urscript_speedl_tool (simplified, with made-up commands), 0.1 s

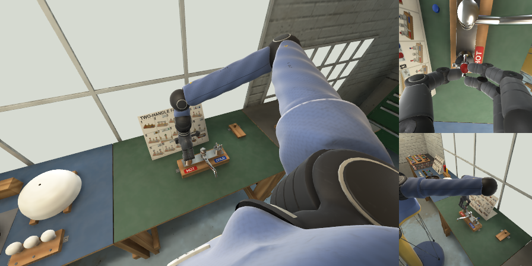R -77 712 524, -1 100 0, 38 0 -93, 7, tips 0 -19 160, 15 13 162, -15 8 159. Base. Camera 850, 0 71 70, 100 0 0

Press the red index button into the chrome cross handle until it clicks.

speedl(in_tool([0.000, 0.000, 0.000, 0.00, 0.00, 0.00]), a=5)
rq_move(239)
set_thumb([0.000, -0.010, 0.001])
set_index([0.000, 0.011, 0.011])
set_middle([0.000, 0.015, -0.001])
set_base([0.000, 0.000, 0.00])
